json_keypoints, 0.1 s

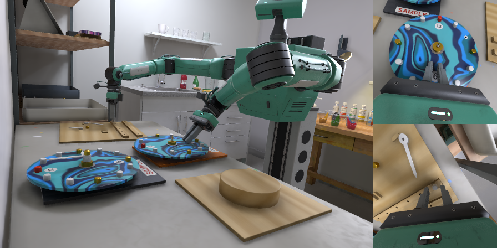R 616 -492 49, 0 1 -100, -45 -89 -1, 30. L 478 16 52, 68 0 -73, 0 -100 0, 13. Base. Camera 962 799 292, -51 -84 -19, -86 50 8
{"right": {"points": [615.9, -493.6, 169.0, 627.3, -470.3, 49.2, 604.6, -514.7, 48.8]}, "left": {"points": [396.8, 15.2, 139.6, 478.5, -0.8, 51.7, 478.4, 31.9, 51.7]}, "base": [0.0, 0.0, 0.000]}

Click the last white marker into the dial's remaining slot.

{"right": {"points": [615.5, -493.8, 156.6, 626.9, -470.5, 36.8, 604.2, -514.8, 36.4]}, "left": {"points": [398.6, 15.3, 134.2, 479.1, -0.4, 45.0, 479.0, 32.3, 45.2]}, "base": [0.2, -0.1, 0.000]}
